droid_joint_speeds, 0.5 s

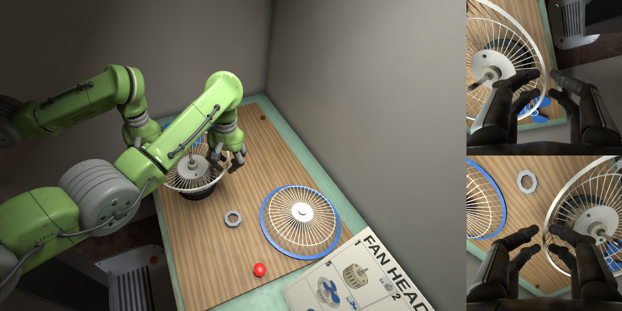R joints -29 9 51 44 133 130 18, 513 45 940, 0 0 -100, -81 58 0, 14, tips 19 -15 146, 18 15 146, -18 14 146, -18 -14 146. L joints -14 -53 67 96 56 -143 54, 314 142 942, 0 0 -100, -96 27 0, 14, tips 19 15 146, 18 -14 146, -18 -14 146, -18 15 146. Torso joints 791. Base. Camera 375 -378 1505, 22 60 -76, 93 -36 -1

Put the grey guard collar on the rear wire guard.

[0.15, -0.13, 0.31, -0.13, -0.04, 0.08, -1.06, 0.65, 0.000, -0.023, 0.000, 0.000, 0.021, 0.000, 0.000, 0.019, 0.000, 0.000, -0.023, 0.000, 0.06, 0.20, 0.49, -0.57, 0.24, -0.29, 0.17, 0.61, 0.000, 0.024, 0.000, 0.000, -0.021, 0.000, 0.000, -0.023, 0.000, 0.000, 0.024, 0.000, 0.000, 0.000, 0.000, 0.000]
